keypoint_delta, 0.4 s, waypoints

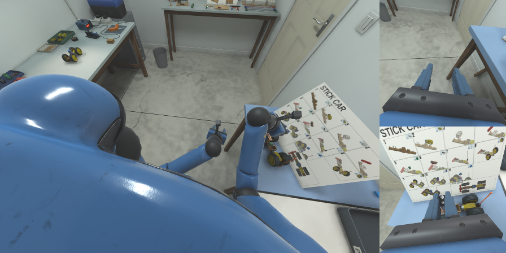R 430 506 282, 82 57 9, 11 0 -99, 15. L 173 658 366, 32 58 75, 92 0 -39, 49. Base. Camera 1477, 0 86 51, 100 0 0

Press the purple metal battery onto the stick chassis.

R500500501502501484499500514 L500500500 B467481506
